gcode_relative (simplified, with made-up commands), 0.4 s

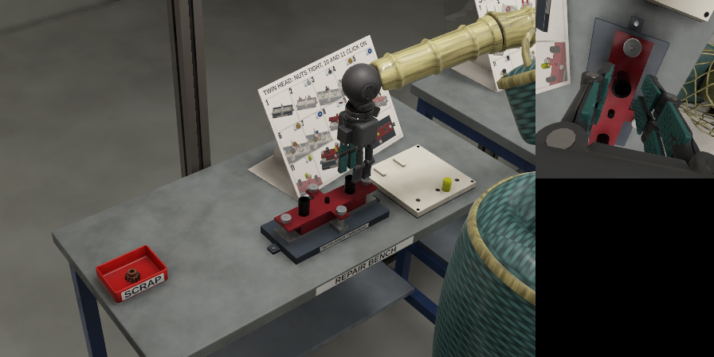R 612 -172 138, 0 0 -100, -99 11 0, 38. Base. Camera -318 967 1211, 59 -54 -60, -68 -73 0

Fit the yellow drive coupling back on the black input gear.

G91 G1 X-32.7 Y-66.5 Z5.9
